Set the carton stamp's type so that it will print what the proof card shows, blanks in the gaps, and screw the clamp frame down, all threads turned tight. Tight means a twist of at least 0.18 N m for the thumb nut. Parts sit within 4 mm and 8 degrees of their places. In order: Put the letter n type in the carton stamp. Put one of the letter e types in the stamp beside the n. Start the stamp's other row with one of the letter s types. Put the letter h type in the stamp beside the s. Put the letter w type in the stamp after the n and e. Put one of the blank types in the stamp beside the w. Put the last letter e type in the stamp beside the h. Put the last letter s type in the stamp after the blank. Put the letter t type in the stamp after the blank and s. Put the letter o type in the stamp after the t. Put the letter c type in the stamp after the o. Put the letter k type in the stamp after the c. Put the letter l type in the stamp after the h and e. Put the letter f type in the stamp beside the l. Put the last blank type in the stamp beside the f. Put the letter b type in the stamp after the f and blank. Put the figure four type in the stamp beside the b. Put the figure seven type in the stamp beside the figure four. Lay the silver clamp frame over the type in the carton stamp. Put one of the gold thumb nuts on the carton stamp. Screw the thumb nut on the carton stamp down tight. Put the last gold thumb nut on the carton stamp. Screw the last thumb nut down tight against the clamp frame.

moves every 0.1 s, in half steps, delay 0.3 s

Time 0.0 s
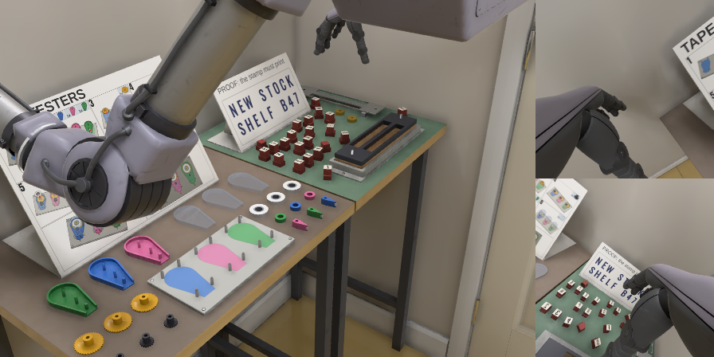C531 R540616579500600500421500561096t515488623i526605624m505606625r484606622l460602603e635551537 L368616442500600500579500439096t515512623i526395624m505394625r484394622l460398603e458585393

hold
Rm500498500
Rm500481499r501490501l500498501
Rm500456485r504458494l505476507
Rm500446462r505438467l511447495
Ri500499500m500461457r503452447l512441467
Rm500484471r501481459l507465454
Rr500497479l501492468
Ri500501500m500499494r500500492l499502486
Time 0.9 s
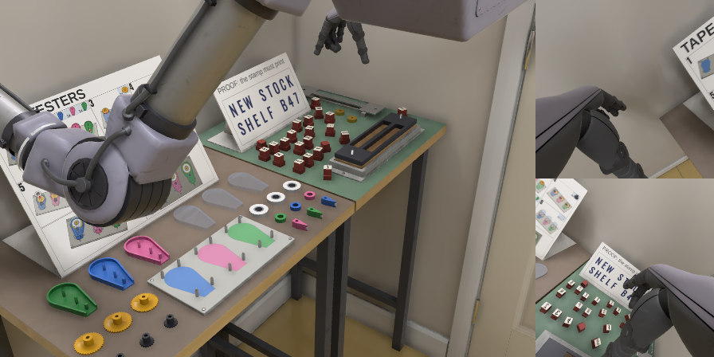C531 R540616579500600500421500561079t515488623i526605624m505559607r488560612l467572609e635551537 L368616442500600500579500439096t515512623i526395624m505394625r484394622l460398603e458585393

Ri500499501m500500495r500500496l500501494
R508504499500512500500t500503501i499492501 L514512497499502498500
R521512498500528500500t500507501i499488501 L535528490497504497500
R538524493501550502500t500510501i499488500 L555544482495506498500
R553534491503572501500t500510501i499490500 L567552479494506496500
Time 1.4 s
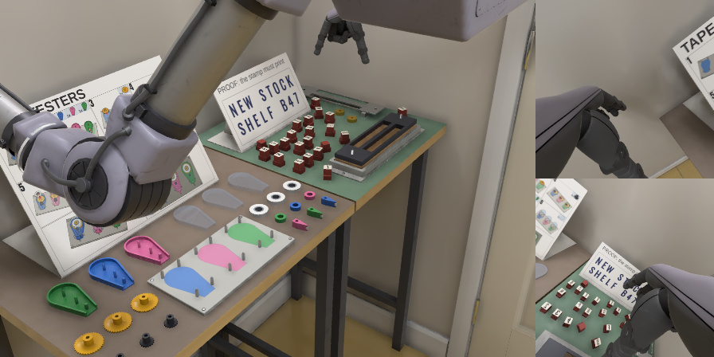C531 R540616579500600500421500561071t515488623i526605625m505543575r489540566l473538561e635551537 L368616442500600500579500439096t515512623i526395624m505394625r484394622l460398603e458585393

R556536488503576501500t500510500i499490500 L578554474495508493500
R549534488503570501500t500510500i499490500 L587554470495510493500
R541526494503556501500t500510500i499490500 L595552469495510493500
R528518495502538499500t500510500i499490500 L600548470495510493500
R516510498501522497500t500510500i499489500 L602544469496510491500
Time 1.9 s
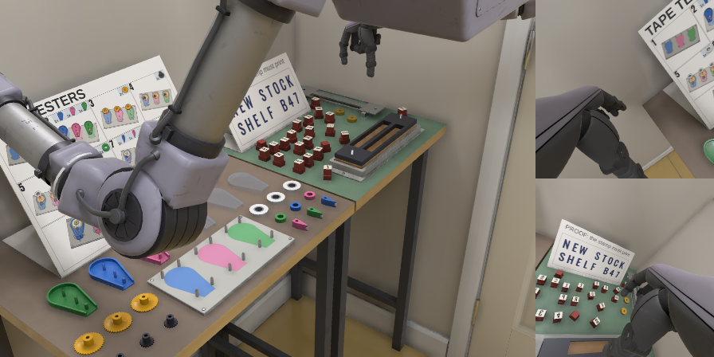C531 R550623577499600501461499592049t515501625i524586626m505543574r489540566l473538560e635567519 L384628437503600496575495434096t515512623i526395624m505394625r484394622l460398603e470591385

Rt500509500i500495500 L601536467496508491500
R500500500500502500500t500508500i500495500 L597528468496508491500
Rt500509500i500496500 L590522472498508490500
Rt500503499i499493499 L580516473499508492500
Rt501515496i499482494m500500498r500500497l500500498 L568512476498506494500
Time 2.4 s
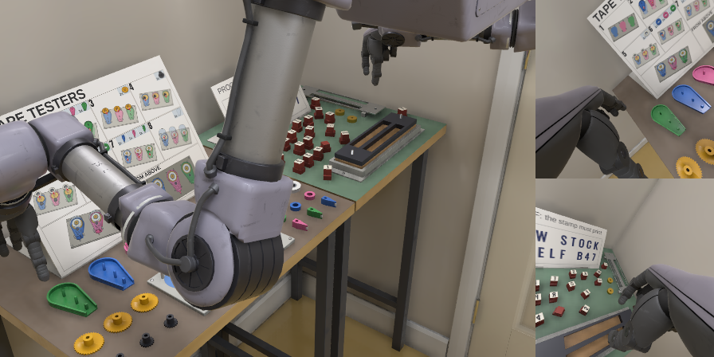C531 R557627576499600502493497600025t515517625i523570626m505543574r489540566l473538560e631578508 L412640428509599490568487428096t515512623i526395624m505394625r484394622l460398603e490595370

Rt500502500i500501500m500500501r500500499l500499500 L546506485498504494500
Rt500504500i500499500m500501500l500500499 L519502494
R498500501t499496502i501509503m500500501r500500502l500500501 L502500499
Rr500500501
hold
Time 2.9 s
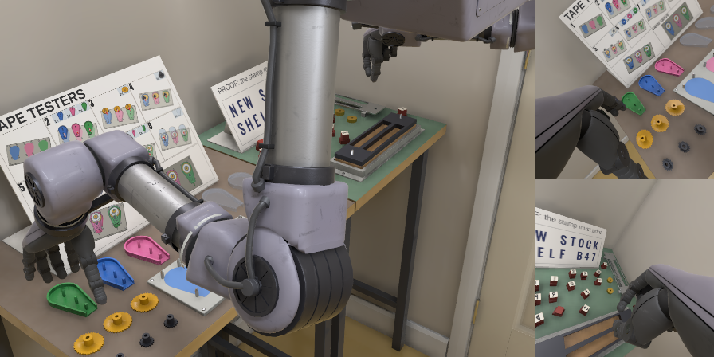C531 R557627576499600502493498600005t516530623i521557623m505543573r489540564l473537559e631578508 L432644421514598488563482424096t515512623i526395624m505394625r484394622l460398603e504592360

R500494500t500499500 L500494500
R500482500e500482500 L500480500e499480498
R500468500e498466496 L500468500e500464500
R500462500e498462494 L498464501e501458502
R500470500e498468496 L500470500e500466500
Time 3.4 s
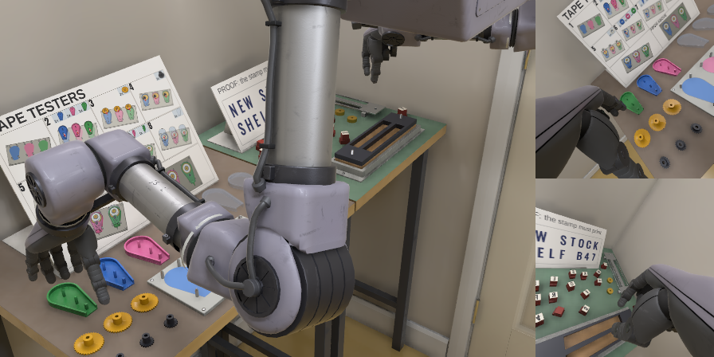C531 R557626576499600502493498600013t515526625i522566626m505543574r489540566l473537560e631577509 L432644421514598487563481424096t515512623i526395624m505394625r484394622l460398603e504592359

R500486500e499484498 L500484500e502482499
R500496500
hold
hold
hold
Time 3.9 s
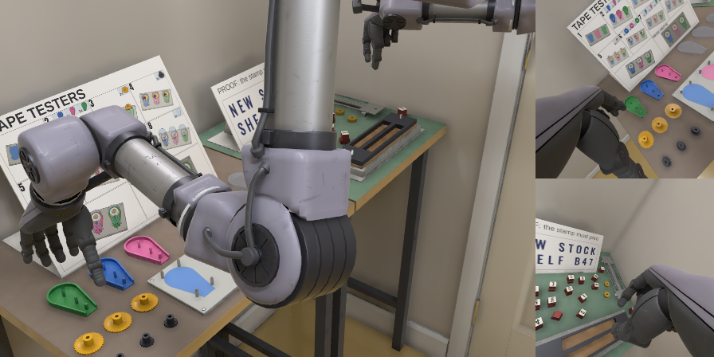C531 R557619576499600502493498600014t515526625i522566626m505543574r489540566l473537560e631569508 L432636421515598487563481424096t515512623i526395624m505394625r484394622l460398603e504584359

hold
B499493507
B498480522
B497465539
B496453552
B496448557
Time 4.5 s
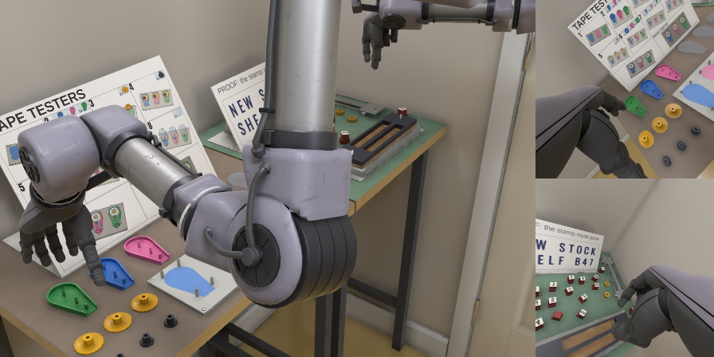C531 R556619576499600502492498600014t515526625i522566626m505543574r489540566l473537560e631569509 L432636420514598487563481425096t515512623i526395624m505394625r484394622l460398603e505584360

B496450555
B496457547
B497468535
B499485517
hold
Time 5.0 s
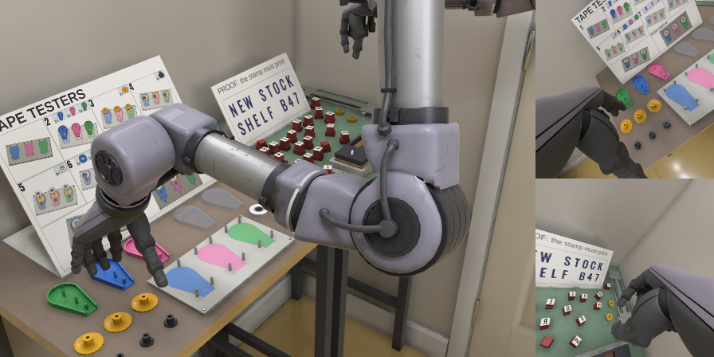C531 R546619594499600502474497596014t515526625i522566626m505543574r489540566l473537560e631570541 L453636418517598491576481438096t515512623i526395624m505394625r484394622l460398603e535584371

hold
hold
hold
hold
R479500511499496503500
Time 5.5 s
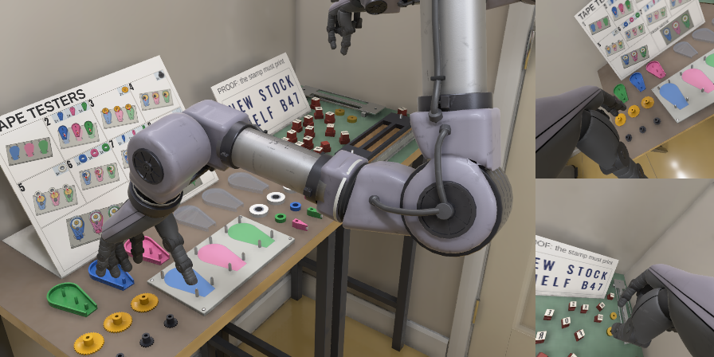C531 R541619599498600502468498595014t515526625i522566626m505543574r489540566l473537560e630569553 L460636418517598491580481443096t515512623i526395624m505394625r484394622l460398603e545584377

R456500520497492503500
R429498506496488506500
R415500477494484507500
R417502441494486507500
R424500417496488506500
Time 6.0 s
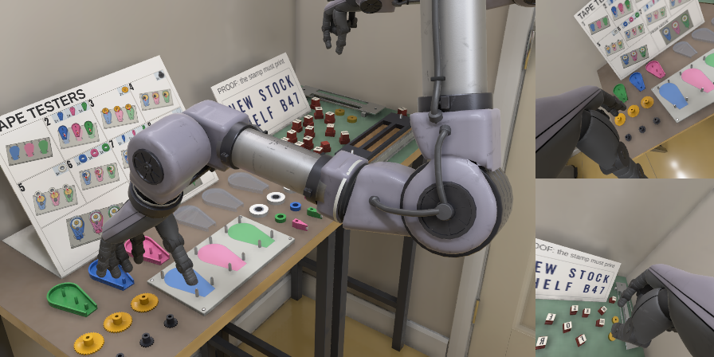C531 R537619601497600501465498594014t515526625i522566626m505543574r489540566l473537560e626572554 L460636418517598492580481443096t515512623i526395624m505394625r484394622l460398603e545584377

R437502405498490505500
R442506401497492503500
R452532410496494502500
R462564423497496503500
R474592443497496503500
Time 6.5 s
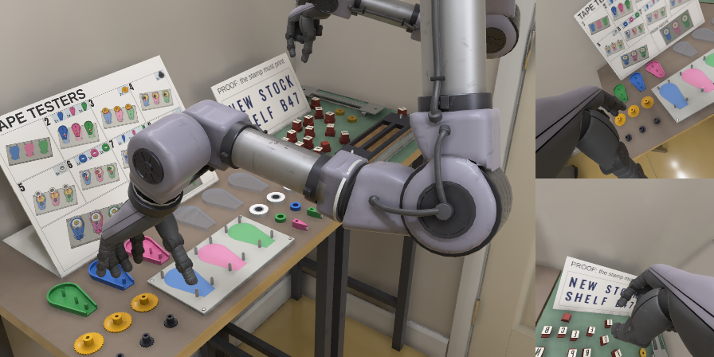C531 R515619585492600496454500589014t515526625i522566626m505543574r489540566l473537560e602590528 L460636418517598491580481443096t515512623i526395624m505394625r484394622l460398603e545584377

R483606464
R489614479
R495614487
R500604494
R502586499
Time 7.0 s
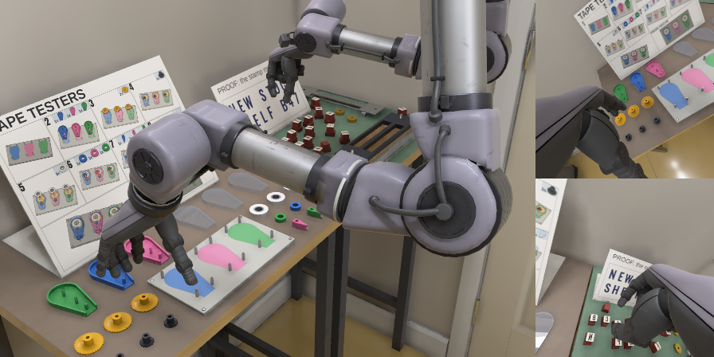C531 R505638566490599493450501586014t515526625i522566626m505543574r489540566l473537560e590591504 L460636418517598491580481443096t515512623i526395624m505394625r484394622l460398603e545584377

R503566501
R503546501
R503524501
R501506502500498500500
R501500502
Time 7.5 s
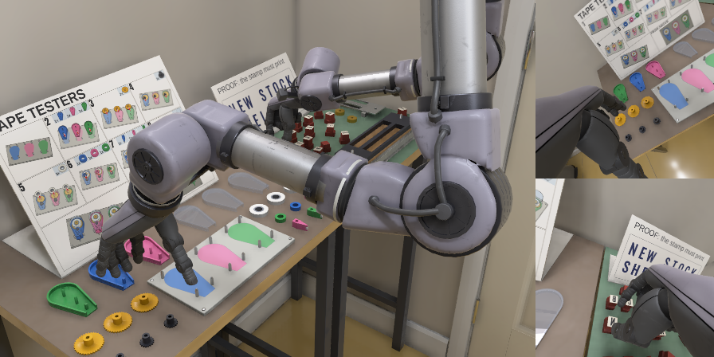C531 R504663564490599493450501586014t515526625i522566626m505543574r489540566l473537560e588592506 L460636418517598491580481443096t515512623i526395624m505394625r484394622l460398603e545584377

hold
R500502500t500503500i500497500
R500516500500502500500t500506500i499494500
R500528500500504500500
R502520499t500505500i499494500
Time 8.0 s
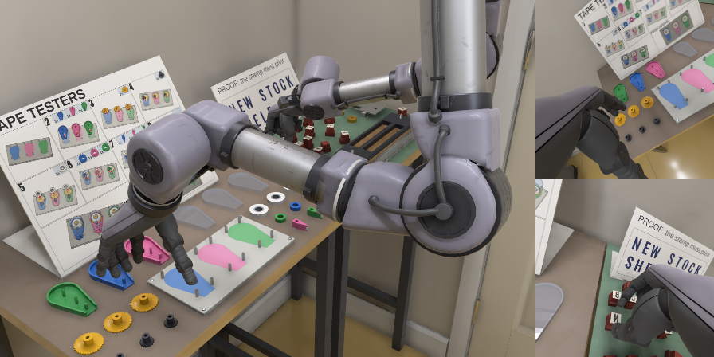C531 R504666564490599493449501586014t515526625i522566626m505543574r489540566l473537560e588592507 L460636418517598492580481443096t515512623i526395624m505394625r484394622l460398603e545584377

Rt500502500i499494500
Rt501503499i500496499
Rt501508498i499493497m500500498r500500498l500500498
Rt501512496i499489495m500500497r500500497
R500498500t501512496m500500497r500500497l500500497
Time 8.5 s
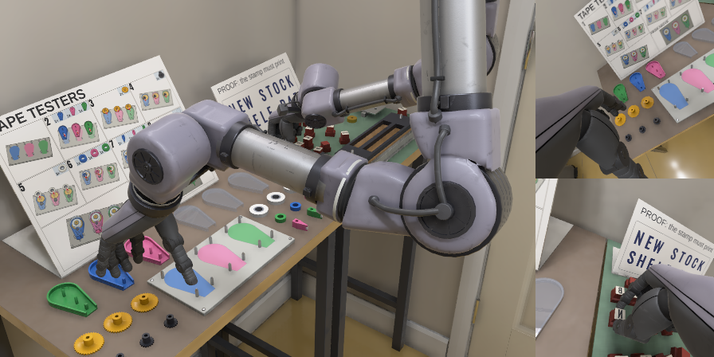C531 R504670564490599493450501587005t515531625i522560627m505543574r489540566l473537560e587592508 L460636418517598492580481443096t515512623i526395624m505394625r484394622l460398603e545584377

R500476500t502512497i499488496m500500497r500500497
R501450502t503512497m500500497r500500497l500500498
R514430507m500500497r500500497l500500498
R530428516497498499500m500500497r500500497l500500498
R558450530497498497500
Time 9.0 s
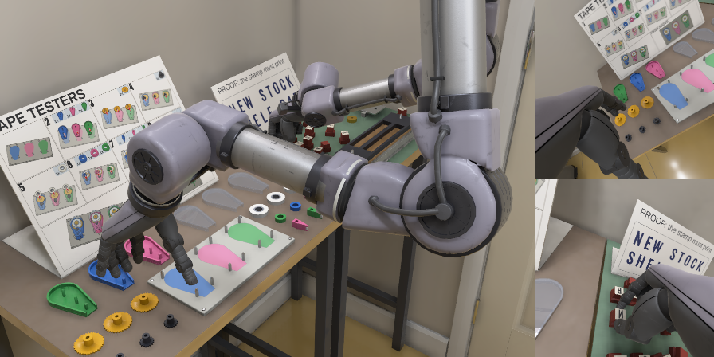C531 R504668564490599493451501587003t514533624i521558626m505543570r489540562l473537557e587592507 L460636418517598492580481443096t515512623i526395624m505394625r484394622l460398603e545584377

R584480545496498495500m500500497r500501498l500501498
R601496551496496495500
R605500554496496495500
R605500554496498495500m500501498r500501499l500501498
R605500556498498494500
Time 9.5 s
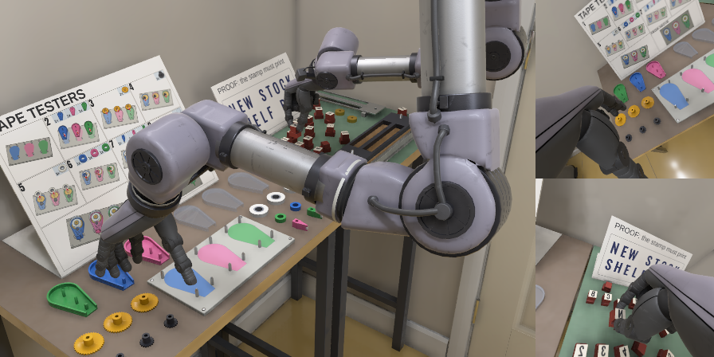C531 R517654570492599491449504586003t514533624i521558626m505543566r488540558l473538554e602590511 L460636418517598492580481443096t515512623i526395624m505394625r484394622l460398603e545584377

R605500556496496495500
R605500554495496493500i499488495m500501499r500501499l500501499
R602500553496496495500
R595502547496498495500
R574510539498498494500
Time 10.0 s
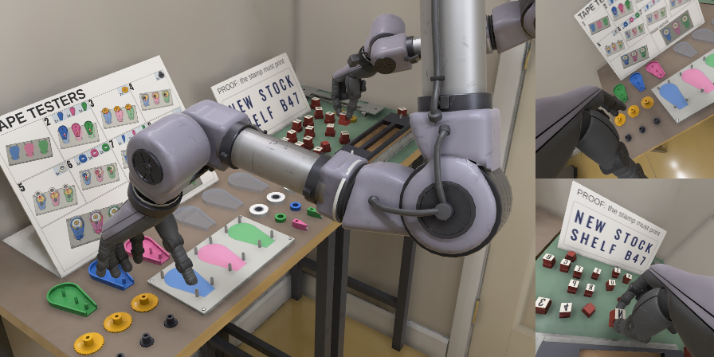C531 R546654585497599487447509584003t514533624i521558626m505544563r488542557l472539551e630577534 L460636418517598492580481443096t515512623i526395624m505394625r484394622l460398603e545584377

R550518527
R524528512
R508530503
R500520500
hold
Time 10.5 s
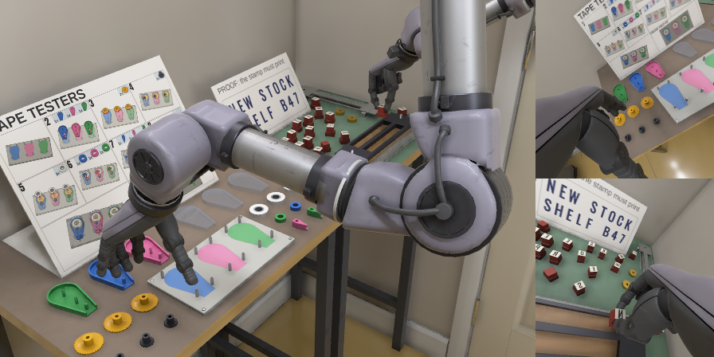C531 R569656596501599484445514582004t514533624i521558625m505545562r488543556l472540550e642560550 L460636418517598492580481443096t515512623i526395624m505394625r484394622l460398603e545584377

hold
hold
hold
R502502504499502498500
R506502508499506498500
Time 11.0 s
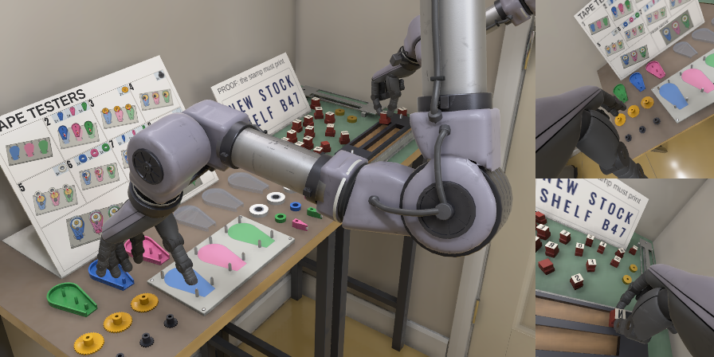C531 R570660597501599484445514583004t514533624i521558625m505545562r488543556l472540550e640563548 L460636418517598492580481443096t515512623i526395624m505394625r484394622l460398603e545584377

R504502509499506498500
R502506506
R499508503503500503500
R501508497508500510500
R505508496510500513500
R507508497510500513500
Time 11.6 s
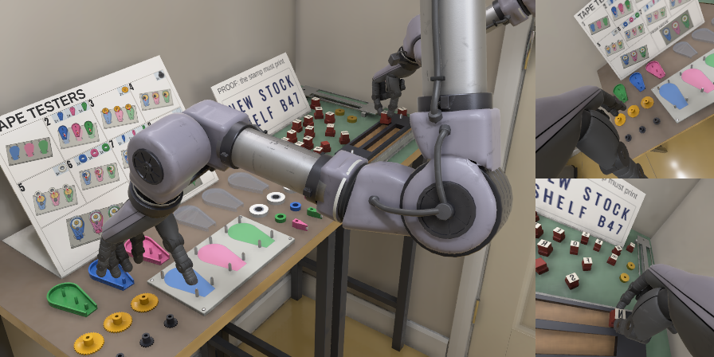C531 R571661599502599483448515584004t514533624i521558625m505545562r488543556l472540550e639564548 L460636418517598492580481443096t515512623i526395624m505394625r484394622l460398603e545584377

R506508498506500510500
R503510497505500507500
R499508498t504512497
hold
hold
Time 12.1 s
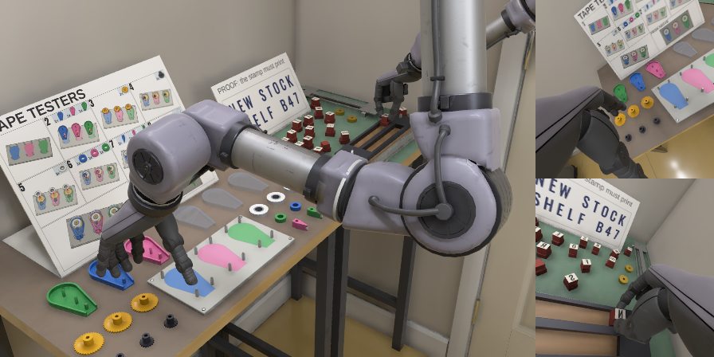C531 R572663598493599491447504585004t514533624i521558625m505545562r488543556l472540550e641565544 L460636418517598492580481443096t515512623i526395624m505394625r484394622l460398603e545584377

hold
R502500499t502507498i499494498
R503500501t500501500i500499500
Rt500499500i500501500
Rt500499500
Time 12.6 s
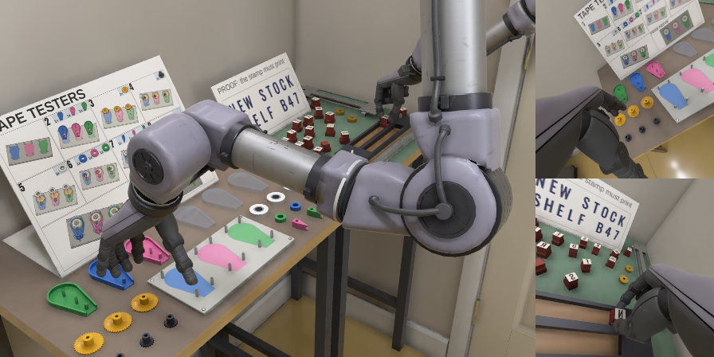C531 R572664598491599492447502585004t514533624i521558625m505545562r488543556l472540550e640566543 L460636418517598492580481443096t515512623i526395624m505394625r484394622l460398603e545584377

Rt500499500
R500498500t500499500i500501500
R500484500t500495500i500504500
R498470501t501495500i501507500m500499505r500498504l500498504
R491464499t501497500i501505500m500498507r500499505l500499505
R481466495m500498507r500499505l500499505
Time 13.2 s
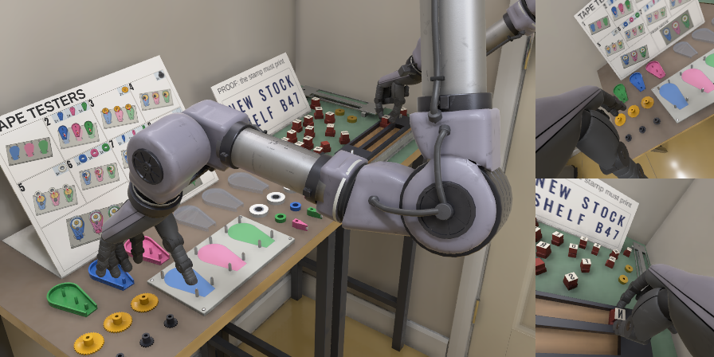C531 R572663598491599492447502585008t514530625i522561626m505545562r488543556l472540550e640565543 L460636418517598492580481443096t515512623i526395624m505394625r484394622l460398603e545584377

R450478488502500499500m500500506r500499505l500499505
R421492481503498497500m500500505r500499505
R400498472503498497500
R392500473505498496500l500500501
R392500473506498498500
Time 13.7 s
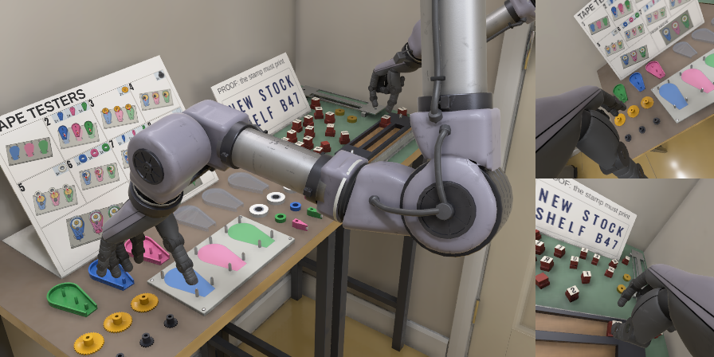C531 R566655597492599493447501585014t515526625i522567626m505543571r489541562l473538557e642562545 L460636418517598492580481443096t515512623i526395624m505394625r484394622l460398603e545584377

R392498473506498498500
R389500472505498496500
R389500472505498496500
R394502474506500498500
R401508476506500498500
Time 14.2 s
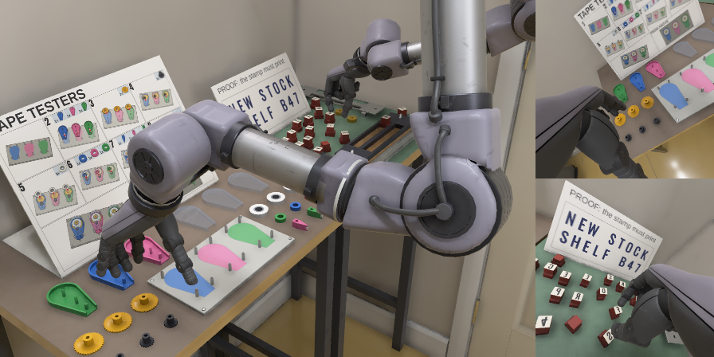C531 R538655590495600497446500584014t515526625i522567626m505543574r489540566l473538559e621583531 L460636418517598491580481443096t515512623i526395624m505394625r484394622l460398603e545584377

R425530481504498498500
R452548488502498499500
R481546495
R495534498
R500518500
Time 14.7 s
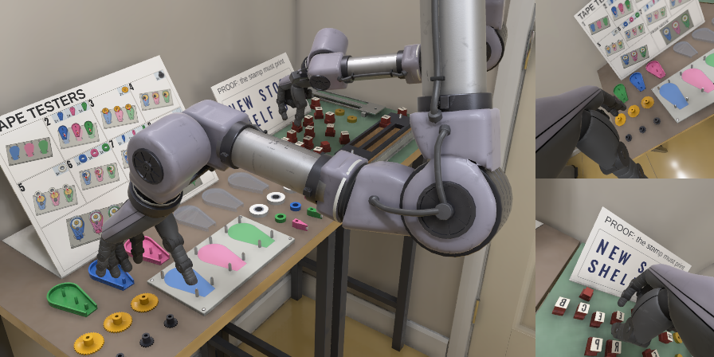C531 R510658584497600501444498583014t515526625i522567626m505543574r489540566l473538559e593592520 L460636418517598491580481443096t515512623i526395624m505394625r484394622l460398603e545584377

hold
hold
hold
R501516497t500503500i500498500
R501528497500498500500t500506500i500495500
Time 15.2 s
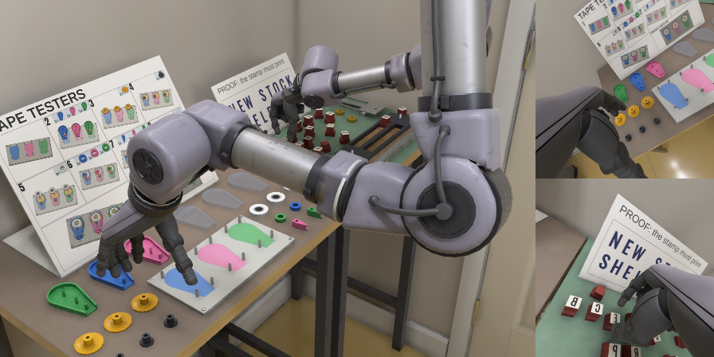C531 R508666583498600501444497583014t515526625i522567626m505543574r489540566l473538559e588592520 L460636418517598492580481443096t515512623i526395624m505394625r484394622l460398603e545584377

R501520497t500506500i500495500
Rt500505500i500494500
Rt500505500i500494500
Rt500502499i500498499
Rt501506498i500495498m500500499
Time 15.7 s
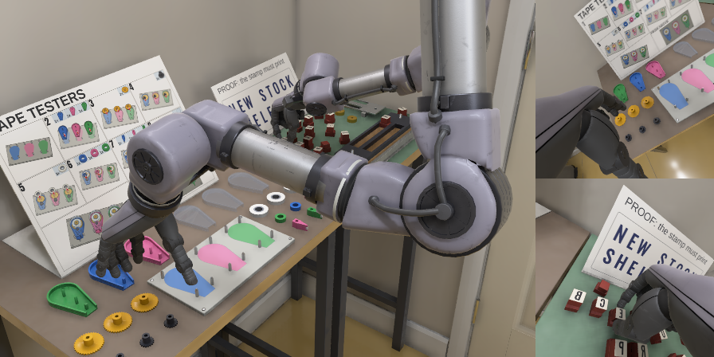C531 R508670583498600501444497583006t515532625i522562626m505543574r489540566l473538559e587592521 L460636418517598492580481443096t515512623i526395624m505394625r484394622l460398603e545584377

R500498500t501511496i499491496m500500497r500500497l500500497
R500476500t501512496i499489496
R503450501i499489496m500500497r500500497
R515432505499500498500t502510497i499489496m500500497r500500497l500500498
R534428508t503510497m500500497l500500498
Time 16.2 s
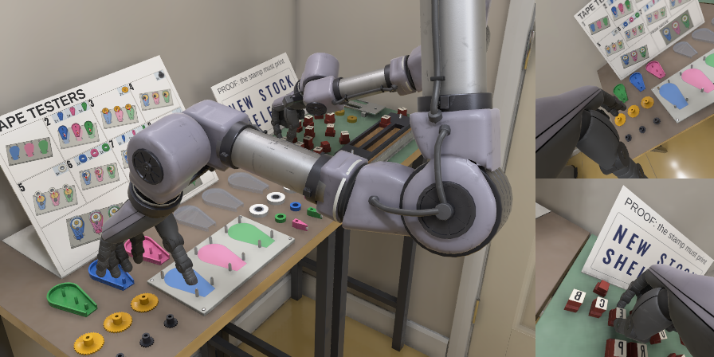C531 R508669583498600501444498583003t514534624i522560625m505543572r489540564l473538557e587592521 L460636418517598492580481443096t515512623i526395624m505394625r484394622l460398603e545584377

R564452513498500496500m500500497r500500497l500500498
R594480518495500493500m500500497r500501497l500501498
R611496521495500493500
R616498524495500493500m500500497r500501498l500501498
R613500523495500493500
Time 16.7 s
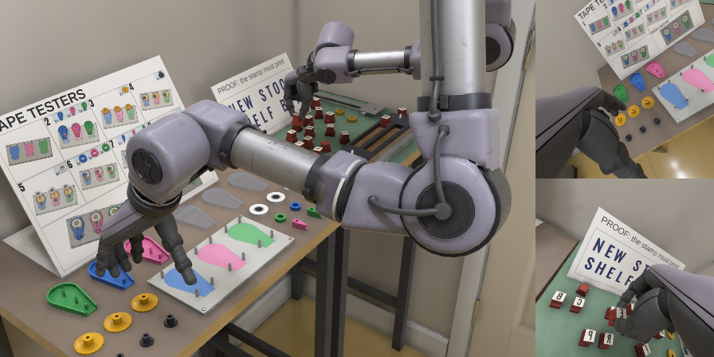C531 R519654585500600501444499583002t514534624i522560625m505543567r489541559l473538554e599591521 L460636418517598492580481443096t515512623i526395624m505394625r484394622l460398603e545584377

R613500523495500493500
R612500521495500493500m500501499r500501499l500501499
R603502520495502493500
R580510517496502495500
R557520511497500497500
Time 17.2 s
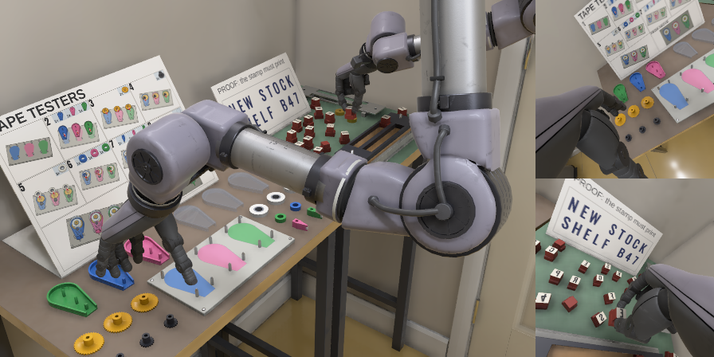C531 R551653591506600496444507582003t514534624i522560625m505543564r488542557l473539552e628578534 L460636418517598492580481443096t515512623i526395624m505394625r484394622l460398603e545584377

R528528504
R509530501
R500520500
R498506501
hold
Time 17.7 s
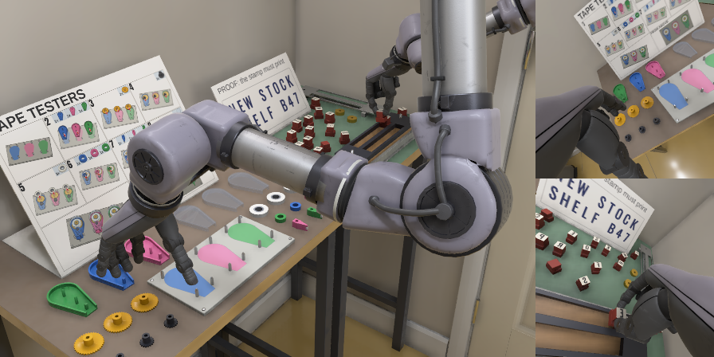C531 R567658593509599493444511582003t514534624i522560625m505544563r488543556l472540551e639567542 L460636418517598492580481443096t515512623i526395624m505394625r484394622l460398603e545584377

hold
R500500500
R503502503499504498500
R508502508499506498500
R505504507499506498500
R500506506
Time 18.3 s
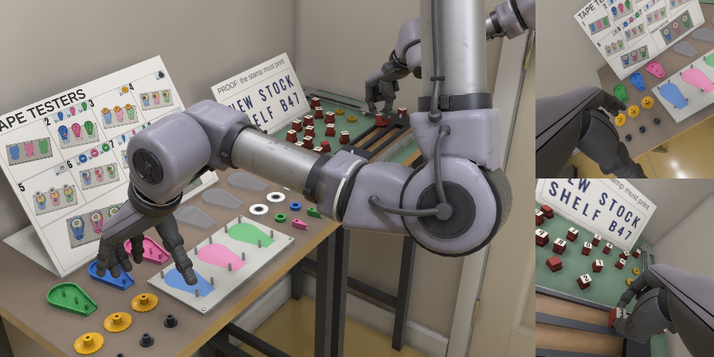C531 R567660593509599493444511582003t514534624i522560625m505544563r488543556l472540551e638569541 L460636418517598492580481443096t515512623i526395624m505394625r484394622l460398603e545584377

R499508503502502504500
R504508498508500510500
R507508497512500512500
R507510497510500513500
R506510498506500510500
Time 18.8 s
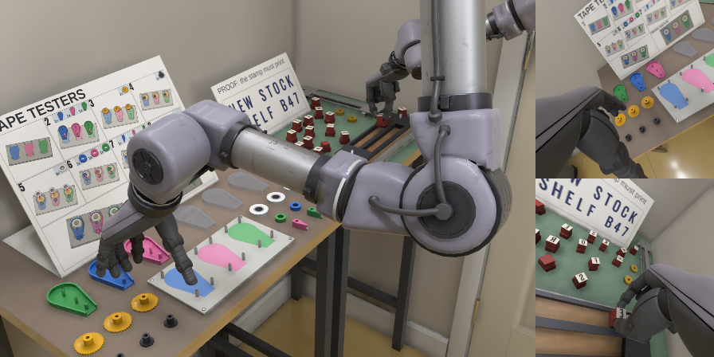C531 R568661595509599492448511585003t514534624i522559625m505544563r488543556l472540551e637569541 L460636418517598492580481443096t515512623i526395624m505394625r484394622l460398603e545584377

R504510498504500505500
R502508499
R500504500501500502500
hold
hold
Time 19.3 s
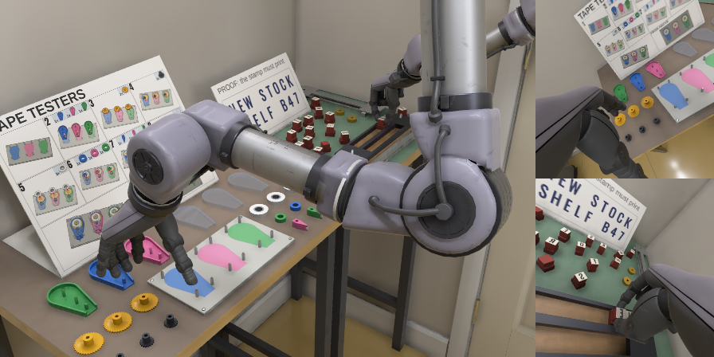C531 R569663594500600500447500585003t515534624i522559625m505544563r488543556l472540551e638570537 L460636418517598492580481443096t515512623i526395624m505394625r484394622l460398603e545584377

R503500501t503509498i499491497
Rt501503499i500497499
R501500502t499500500i500501500
R501500502t500499500
Ri500501500
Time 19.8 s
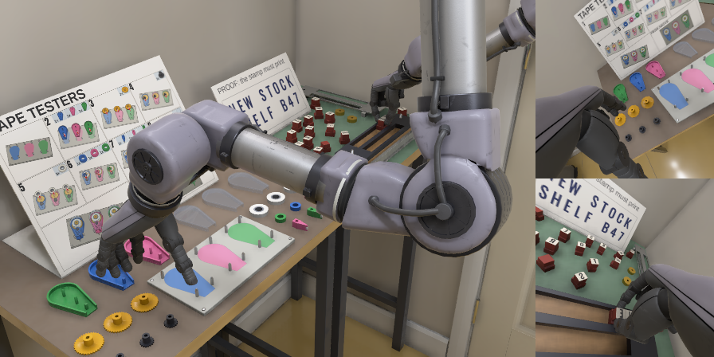C531 R569664594499600500447499585004t515533624i522559625m505544563r488543556l472540551e639569537 L460636418517598492580481443096t515512623i526395624m505394625r484394622l460398603e545584377

R501496502t500499500
R500484500t500498500i500502500
R498472501t500496500i501504500
R492464501m500500501r500500501l500500501
R480464504500498500500m500499505r500498505l500499504
R447478513500496500500t500499500i500501500m500499507r500497506l500499504
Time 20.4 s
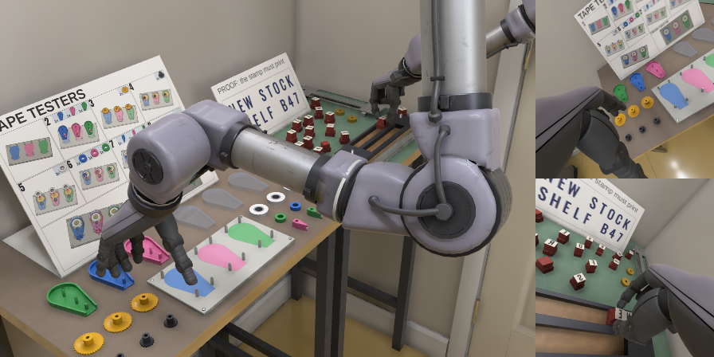C531 R569661595499600500447499585008t514530624i522562625m505544563r488543556l472540551e639568538 L460636418517598492580481443096t515512623i526395624m505394625r484394622l460398603e545584377

R418492521500496500500i500501500m500499507r500498506l500499505
R400498524501494502500t501499500m500500505r500500505l500499504
R392500527503494501500m500500504l500499503
R390500528502494499500r500500502l500499502
R388500527500494500500
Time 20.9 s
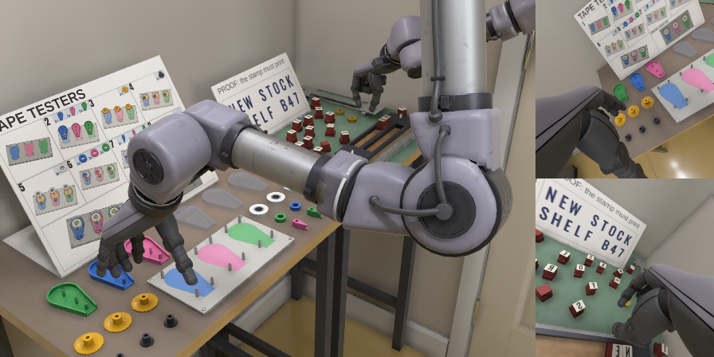C531 R555655598498600500445499584012t514527624i522566625m505543571r489540563l473539557e636571541 L460636418517598491580481443096t515512623i526395624m505394625r484394622l460398603e545584377

R394502526500494500500
R404508524502496499500
R426528520503496501500
R451546512
R478546505
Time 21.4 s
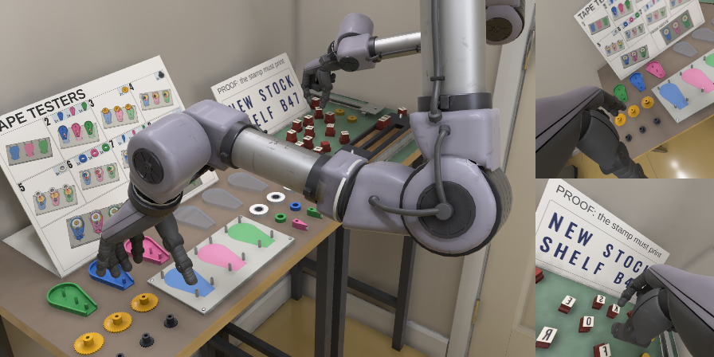C531 R526656606498600501440498580013t515526624i522566625m505543574r489540566l473537559e609585541 L460636418517598491580481443096t515512623i526395624m505394625r484394622l460398603e545584377

R494534500
R503518501
hold
hold
hold
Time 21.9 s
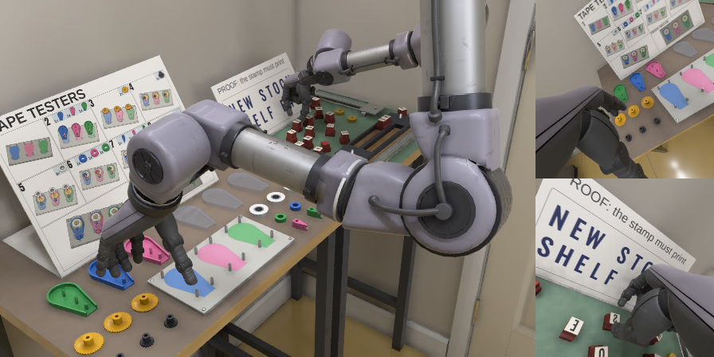C531 R516666608498600501439498579013t515526624i522566625m505543574r489540566l473537559e591589540 L460636418517598491580481443096t515512623i526395624m505394625r484394622l460398603e545584377

R502516499t500502500i500499500
R502530499t500505500i500496500
R499522498
Rt500504500i500496500
Rt500504500i500496500
Rt500504500i500496500
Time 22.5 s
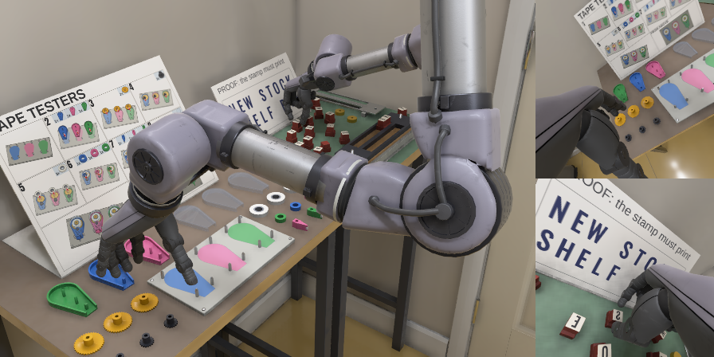C531 R517669608498600502439497579010t515529624i522565625m505543574r489540566l473537559e590589540 L460636418517598492580481443096t515512623i526395624m505394625r484394622l460398603e545584377

Rt500501500i500499500
R500496500t501505498i500495498m500500499r500500499l500500499
R500474500t501510497i499491497m500500497r500500497l500500497
R504448498t501511496i499490496
R518430497t501511497i499489496m500500497r500500497l500500497
